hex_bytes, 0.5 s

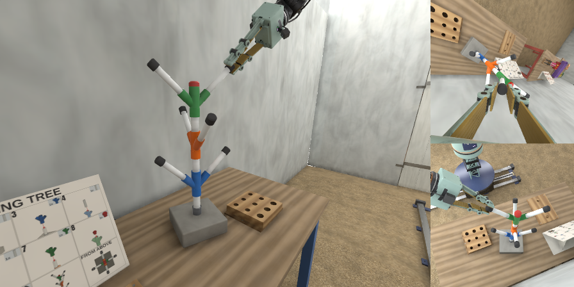R 62 -85 748, -65 68 -32, -30 -63 -72, 28. Camera 534, 0 27 96, 100 -1 0

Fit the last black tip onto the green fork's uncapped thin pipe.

7FB7FC871800800800FFF
